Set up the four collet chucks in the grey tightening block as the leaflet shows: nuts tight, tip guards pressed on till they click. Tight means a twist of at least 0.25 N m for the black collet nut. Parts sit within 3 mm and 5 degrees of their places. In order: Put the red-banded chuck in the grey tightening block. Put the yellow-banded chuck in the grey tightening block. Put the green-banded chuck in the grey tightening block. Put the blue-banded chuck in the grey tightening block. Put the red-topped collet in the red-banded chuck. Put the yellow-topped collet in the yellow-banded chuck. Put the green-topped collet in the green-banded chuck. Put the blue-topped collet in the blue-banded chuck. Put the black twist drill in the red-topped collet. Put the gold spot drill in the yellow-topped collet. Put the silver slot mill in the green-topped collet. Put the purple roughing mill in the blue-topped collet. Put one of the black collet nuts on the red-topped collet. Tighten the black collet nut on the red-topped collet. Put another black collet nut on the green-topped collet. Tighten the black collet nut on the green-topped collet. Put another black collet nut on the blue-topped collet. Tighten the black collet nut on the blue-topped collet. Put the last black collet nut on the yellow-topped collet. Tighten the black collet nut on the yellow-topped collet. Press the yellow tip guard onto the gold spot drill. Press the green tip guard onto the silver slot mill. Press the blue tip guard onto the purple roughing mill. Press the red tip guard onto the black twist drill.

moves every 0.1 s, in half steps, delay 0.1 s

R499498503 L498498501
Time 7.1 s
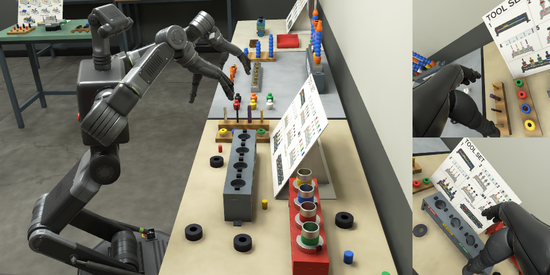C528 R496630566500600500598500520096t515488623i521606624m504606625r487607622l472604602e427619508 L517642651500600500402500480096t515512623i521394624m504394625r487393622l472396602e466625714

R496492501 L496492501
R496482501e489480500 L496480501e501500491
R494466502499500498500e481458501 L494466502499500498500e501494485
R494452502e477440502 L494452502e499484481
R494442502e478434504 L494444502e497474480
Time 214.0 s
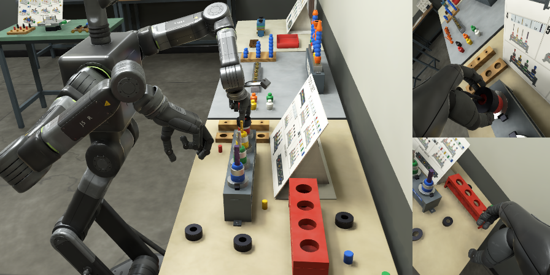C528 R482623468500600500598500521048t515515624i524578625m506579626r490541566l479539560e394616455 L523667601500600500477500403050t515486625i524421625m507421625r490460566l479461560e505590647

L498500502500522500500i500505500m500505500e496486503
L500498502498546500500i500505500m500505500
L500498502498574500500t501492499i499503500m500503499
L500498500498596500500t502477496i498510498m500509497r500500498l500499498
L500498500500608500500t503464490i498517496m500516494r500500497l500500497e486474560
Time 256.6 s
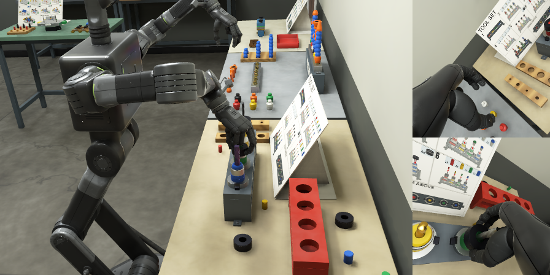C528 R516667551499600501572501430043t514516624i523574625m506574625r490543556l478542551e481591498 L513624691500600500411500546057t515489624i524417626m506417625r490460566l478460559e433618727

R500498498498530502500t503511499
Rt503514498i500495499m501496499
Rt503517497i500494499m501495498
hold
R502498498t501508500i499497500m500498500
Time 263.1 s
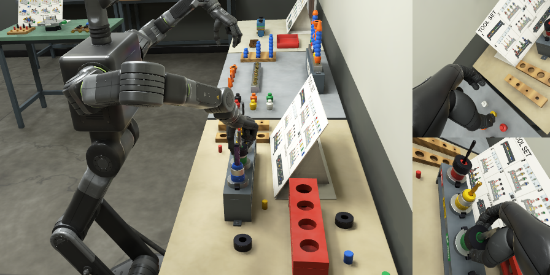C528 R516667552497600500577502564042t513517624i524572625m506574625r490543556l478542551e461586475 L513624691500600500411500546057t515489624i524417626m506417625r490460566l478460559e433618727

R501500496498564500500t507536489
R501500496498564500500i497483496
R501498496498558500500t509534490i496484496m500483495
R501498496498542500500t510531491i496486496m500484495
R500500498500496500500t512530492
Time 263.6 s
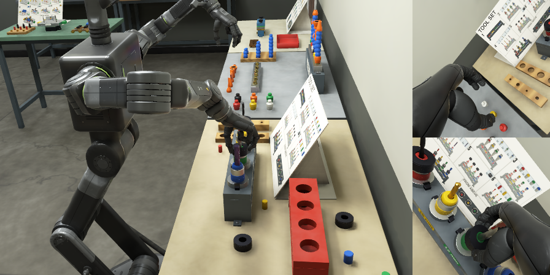C528 R516667552498600500598502520041t509518624i526572625m506574625r490543556l478542551e465589478 L513624691500600500411500546057t515489624i524417626m506417625r490460566l478460559e433618727

Rt513530492i496486497
hold
hold
hold
R500500498500518500500t510529493m499485496
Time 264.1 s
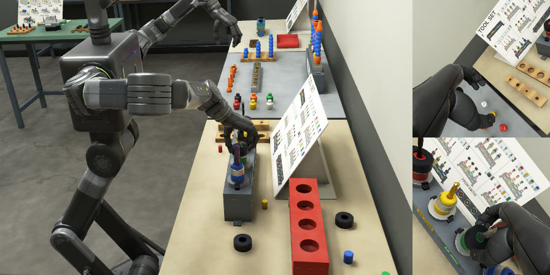C528 R516667552498600500596501526041t512517624i525572625m506574625r490543556l478542551e464590477 L513623691500600500411500546057t515489624i524417626m506417625r490460566l478460559e433618727

R500498498500532500500t511529493
R500498498500528500500i496486497m500486496e514494514
Rt513528493
hold
hold
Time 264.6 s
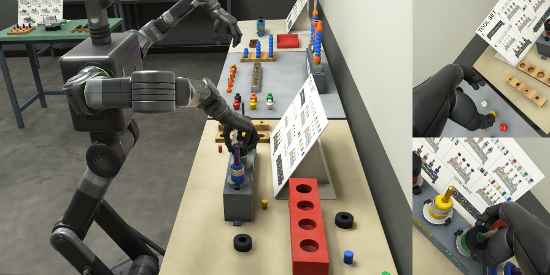C528 R516667552499600501599501513041t512517624i525572625m506574625r490543556l478542551e466589479 L513624691500600500411500546057t515489624i524417626m506417625r490460566l478460559e433618727

Rt507514498i498493499m500493498
R499496496t499500500i500499500m500499500
R499490496t500499500i500501500m500501500
R499482496t500499500i500501500m500501500
R498472498t500499500i500501500m500502500
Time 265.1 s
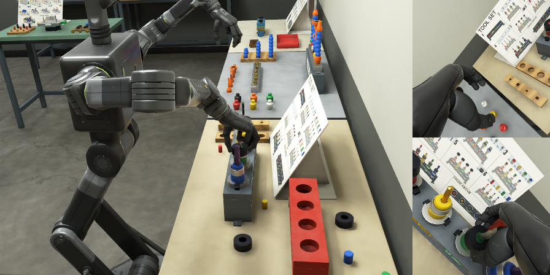C528 R516666552498600500599501511046t511515624i526575626m506576626r490543556l478542551e466589479 L513624691500600500411500546057t515489624i524417626m506417625r490460566l478460559e433618727

R498464498t500498500i500502500m500503500
R498454498t502493500i499508500m500508500r500499504l500500502
R499446494500498502500t503490500i498513500m500512500l500499503
R499436476500494500500t503490500i498513500m500511500r500498507l501498506
R498440452500488500500t502494500e443476463
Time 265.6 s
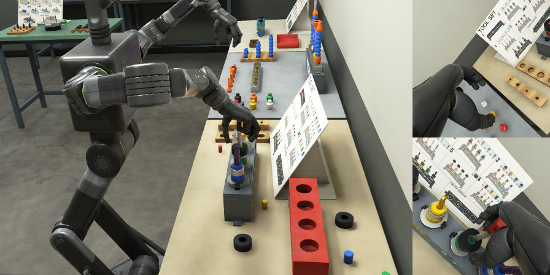C528 R516654550498600500599502513068t514505624i524587626m506588626r490541561l478540555e461583477 L513624691500600500411500546057t515489624i524417626m506417625r490460566l478460559e433618727

R496466424500480500500t501498500r499500503l500500503
R495496402500474500500r500500502l500500502
R494522392500472500500r500500502l500500502
R494532390500472500500
R494536392500472500500r500499501e419546454
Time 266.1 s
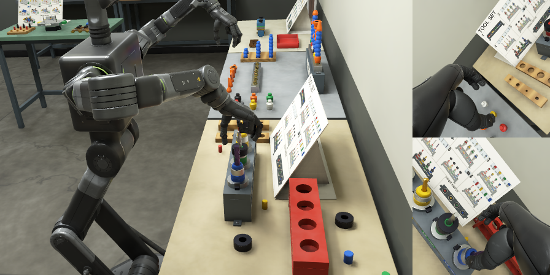C528 R515653530498600500595502530073t515503624i524590626m506591626r490541565l479540559e441590462 L513623691500600500411500546057t515489624i524417626m506417625r490460566l478460559e433618727

R496538392500470498500
R496538392500470498500
R494542392500470500500
R494550396500472500500
R495564404500474498500l500499500
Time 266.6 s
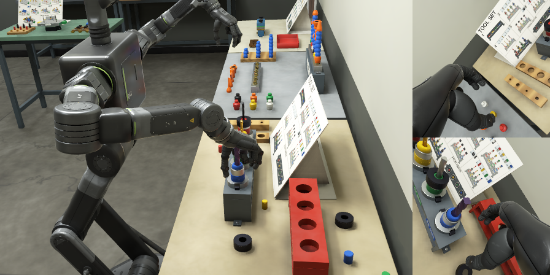C528 R513664502499600501584501555073t515503624i524591626m506591626r490540566l479540559e426601455 L513623691500600500411500546057t515489624i524417626m506417625r490460566l478460559e433618727

R495580420500478498500
R498592436500482498500
R498596456498488500500
R498596472498492500500
R500582486
